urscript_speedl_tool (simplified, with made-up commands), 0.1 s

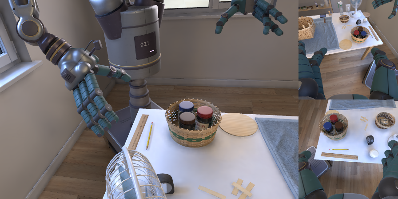R -131 398 644, 69 72 -9, -13 0 -99, 202, tips 0 -150 208, 37 148 215, 0 148 215, -37 148 215. L 419 292 1039, -32 52 -79, -92 2 38, 179, tips 0 108 235, 37 -158 212, 0 -99 239, -37 -158 212. Camera 632, -4 53 85, 100 8 0

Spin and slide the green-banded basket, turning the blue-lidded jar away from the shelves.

right: speedl(in_tool([0.140, -0.114, 0.150, -0.14, -0.44, 0.18]), a=5)
right: rq_move(0)
right: set_thumb([0.000, 0.000, 0.000])
right: set_index([0.000, 0.000, 0.000])
right: set_middle([0.000, 0.000, 0.000])
right: set_ring([0.000, 0.000, 0.000])
left: speedl(in_tool([-0.001, 0.000, -0.001, 0.00, 0.00, 0.00]), a=5)
left: rq_move(15)
left: set_thumb([0.000, -0.013, 0.002])
left: set_index([0.000, 0.000, 0.000])
left: set_middle([0.000, 0.015, 0.002])
left: set_ring([0.000, 0.000, 0.000])
